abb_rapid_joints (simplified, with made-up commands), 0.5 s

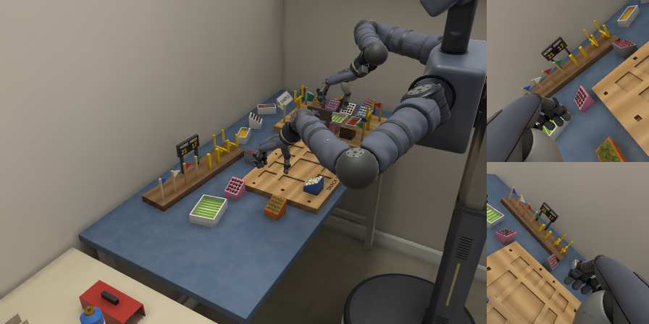R joints 94 18 -84 133 56 -104 102, 395 9 310, 10 2 -100, 99 12 10, 61, tips 15 8 124, 21 84 125, 4 85 125, -13 85 121, -27 87 109. L joints 64 78 -74 126 53 -59 49, 475 300 197, 0 0 -100, -99 13 0, 68, tips 15 -5 124, 21 -88 125, 4 -88 125, -12 -89 122, -28 -90 109. Torso joints 800. Base. Camera -65 1410 976, 43 -73 -53, -87 -49 -3
T_ROB_R: MoveAbsJ [94.3,18.5,-83.9,133.4,56.4,-104.1,102.2], v10, fine, tool0;
T_ROB_R: g_MoveTo 61.3;
T_ROB_R: Set_thumb [15.2,8.3,124.2];
T_ROB_R: Set_index [21.0,84.3,125.4];
T_ROB_R: Set_middle [3.7,84.9,125.2];
T_ROB_R: Set_ring [-12.7,84.9,121.2];
T_ROB_R: Set_little [-27.4,87.3,109.0];
T_ROB_L: MoveAbsJ [64.4,78.0,-73.8,126.4,53.3,-59.2,49.0], v10, fine, tool0;
T_ROB_L: g_MoveTo 67.9;
T_ROB_L: Set_thumb [14.6,-5.4,124.3];
T_ROB_L: Set_index [21.0,-88.4,125.4];
T_ROB_L: Set_middle [4.1,-88.1,125.3];
T_ROB_L: Set_ring [-12.4,-89.0,121.6];
T_ROB_L: Set_little [-28.0,-90.3,108.9];
Set_torso [800.1];
Set_base [0.0,0.0,0.0];

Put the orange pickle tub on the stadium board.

T_ROB_R: MoveAbsJ [101.8,51.9,-72.8,142.1,76.6,-89.6,74.5], v300, fine, tool0;
T_ROB_R: g_MoveTo 61.2;
T_ROB_R: Set_thumb [15.1,8.3,124.2];
T_ROB_R: Set_index [20.9,84.5,125.4];
T_ROB_R: Set_middle [3.8,84.4,125.2];
T_ROB_R: Set_ring [-12.7,84.7,121.2];
T_ROB_R: Set_little [-27.7,87.2,109.0];
T_ROB_L: MoveAbsJ [53.6,73.1,-79.8,120.5,36.3,-49.6,57.2], v200, fine, tool0;
T_ROB_L: g_MoveTo 67.6;
T_ROB_L: Set_thumb [14.7,-5.4,124.0];
T_ROB_L: Set_index [20.9,-88.0,125.2];
T_ROB_L: Set_middle [4.1,-87.7,125.3];
T_ROB_L: Set_ring [-12.4,-88.8,121.6];
